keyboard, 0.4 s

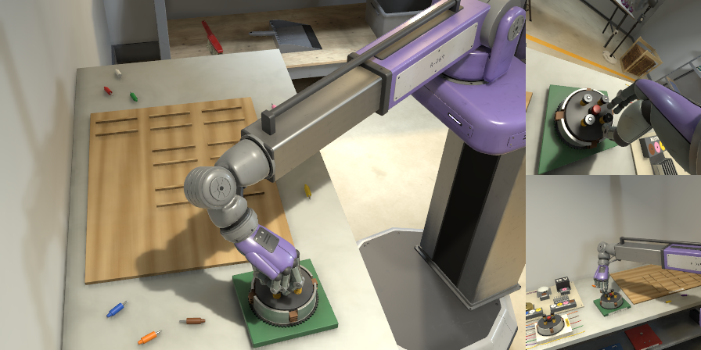R 25 891 712, -1 100 -1, 93 0 -37, 28, tips 14 26 122, 24 69 123, 6 69 123, -9 31 79, -18 32 70. Base. Camera 1847, 0 67 74, 100 0 0

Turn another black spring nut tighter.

> r1 s2 q12
